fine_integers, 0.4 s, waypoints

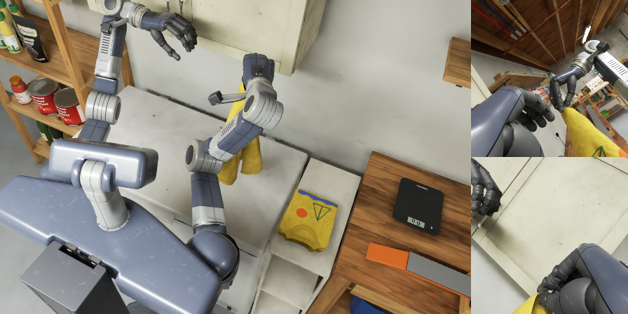R 512 -88 591, 58 30 -76, 68 34 65, 0, tips 14 42 125, 22 51 126, 2 48 125, -13 47 121, -27 49 109. L 509 115 597, -5 -74 -67, 4 67 -74, 47, tips 15 -16 124, 21 -78 125, 4 -78 125, -13 -78 121, -28 -80 109. Base. Camera -224 -374 1211, 59 24 -77, 44 -90 5
51228,-8784,59146,13870,22603,8389,0,1396,4157,12471,2203,5108,12592,206,4787,12500,-1283,4686,12115,-2719,4881,10878,50943,11461,59697,-804,-28432,12650,4734,1508,-1554,12445,2084,-7808,12531,395,-7766,12496,-1255,-7848,12136,-2756,-8009,10887,0,0,0

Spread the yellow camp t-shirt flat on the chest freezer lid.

51672,-9234,58746,14957,21961,7957,0,1905,7435,10805,1866,3033,11599,469,3924,12028,-1278,4755,12201,-2703,4869,10872,50953,12803,58897,1338,-27674,13137,3722,1513,-2138,12389,2084,-7513,12531,393,-7622,12494,-1255,-7551,12136,-2756,-7813,10887,24,4,2
